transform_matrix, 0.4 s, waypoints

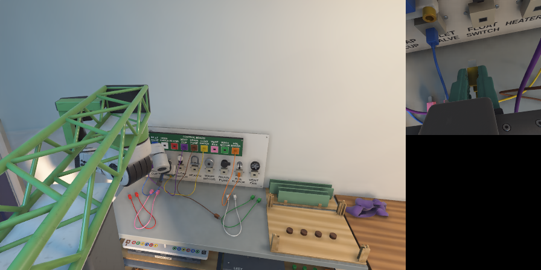R 837 -77 126, 66 -14 -73, -21 -98 0, 15. Base. Camera -387 -212 930, 91 -4 -42, -4 -100 0
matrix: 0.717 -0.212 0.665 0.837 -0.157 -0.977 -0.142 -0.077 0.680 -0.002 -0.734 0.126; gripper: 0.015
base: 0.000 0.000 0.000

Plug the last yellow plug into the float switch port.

matrix: 0.690 -0.211 0.692 0.879 -0.151 -0.977 -0.148 -0.114 0.707 -0.003 -0.707 0.119; gripper: 0.000
